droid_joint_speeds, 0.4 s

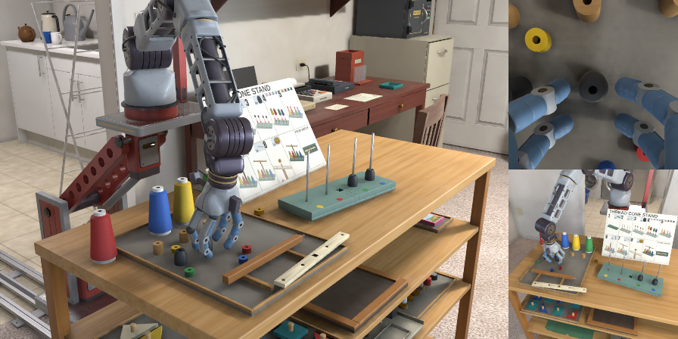R joints 27 63 75 -7 53 -110, 752 -309 29, -21 0 -98, 4 100 0, 39, tips 19 -28 147, 18 27 147, -18 28 147, -18 -27 147. Torso joints 535. Base. Camera 1521 -1093 564, -61 73 -32, 77 64 0

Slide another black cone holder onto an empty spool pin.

[0.00, 0.01, 0.00, 0.00, 0.00, 0.00, 0.76, 0.000, 0.013, 0.000, 0.000, -0.017, 0.002, 0.000, -0.013, 0.000, 0.000, 0.013, 0.000, 0.000, 0.000, 0.000, 0.000]
